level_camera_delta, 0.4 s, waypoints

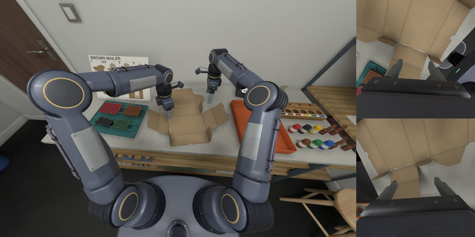R 187 489 549, -1 99 -11, 12 11 99, 100. L -61 494 427, 2 100 -1, 41 -1 -91, 70. Base. Camera 648, 0 79 61, 100 0 0

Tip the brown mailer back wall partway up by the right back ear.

R471552518500474500500 L562542505501535501500 B500500500
